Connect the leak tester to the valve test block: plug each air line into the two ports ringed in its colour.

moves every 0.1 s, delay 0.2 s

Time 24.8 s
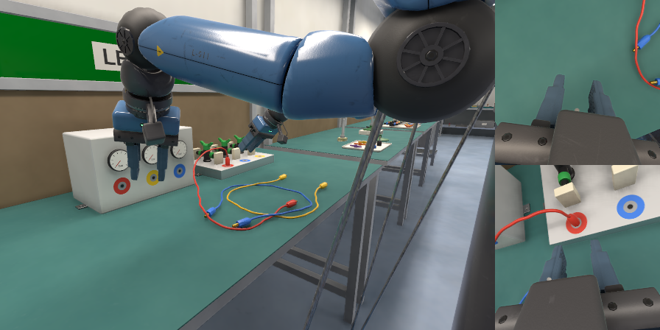C514 R499542477440574531567524571034e589495399 L460535369481591536598513518034e538492305

R520491486489514499500 L546508525499515497500
R520491486489515499500 L546509525500515497500
R519492487490515499500 L547509525500515497500
R518494487491515499500 L547510525500515497500
R517494488491516499500 L546511526501516496500
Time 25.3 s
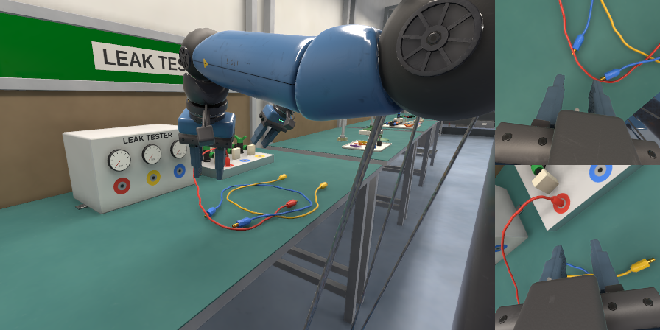C514 R511537469450581530584535542034e595494393 L485539383496593537599509489034e533492296

R515495490491516499500 L546513525501517496500
R513496492491516499500 L544514525501517496500
R511497493492516499500 L542515523502517496500
R508498495494515499500 L537515521503517496500
R505499496495512499500 L531515518502517495500
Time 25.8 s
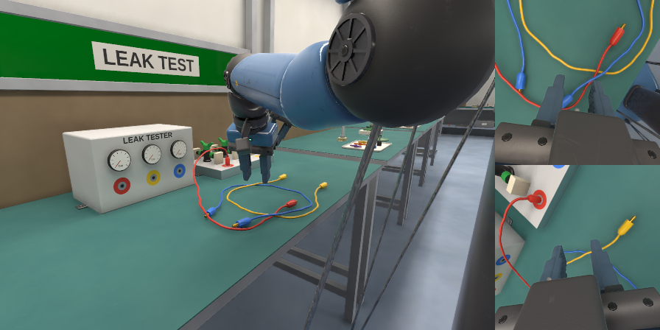C514 R519534464462587530592538509034e598494390 L510546397513592536591504459034e524493300

R502499498496509500500 L523513514503515495500
R501499500497507500500 L515511510503513496500
L509509506502510498500
L505505504502506498500
L503503501501503499500
